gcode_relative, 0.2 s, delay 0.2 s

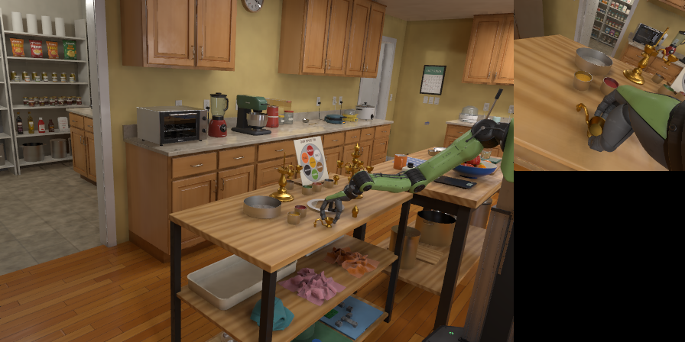R 559 -545 36, 22 2 -97, 9 -100 0, 37, tips 15 20 124, 24 72 125, 7 71 125, -10 40 66. Base. Camera 1784 397 640, -62 -74 -26, -77 64 5

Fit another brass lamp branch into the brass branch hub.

G91 G1 X0.0 Y0.0 Z0.0 A0.0 B0.0 C0.0 S18.7
M100 (thumb) 0.0 -0.8 0.2
M100 (index) 0.1 1.2 0.1
M100 (middle) 0.0 1.8 0.3
